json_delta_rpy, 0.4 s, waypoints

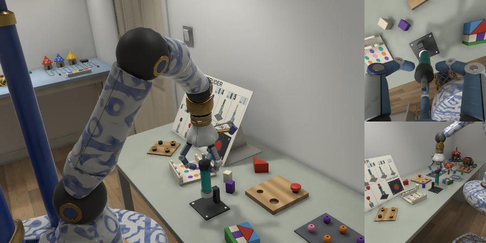R 356 258 948, 0 1 -100, -49 -87 -1, 46, tips 0 -31 132, 27 15 132, -27 16 133. Base. Camera 271 -634 1494, 3 92 -40, 99 -8 -9

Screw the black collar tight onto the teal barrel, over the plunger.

{"arm": {"position": {"x": -0.6, "y": 0.1, "z": -0.1}, "rotation": {"roll": -0.1, "pitch": 0.0, "yaw": -1.2}, "grip": 0.23, "thumb": {"thumb_x": 0.0, "thumb_y": 7.9, "thumb_z": 0.0}, "index": {"index_x": -6.5, "index_y": -3.3, "index_z": 0.0}, "middle": {"middle_x": 6.5, "middle_y": -4.3, "middle_z": 0.0}}, "base": {"forward": -0.1, "left": 0.2, "turn_left": 0.0}}
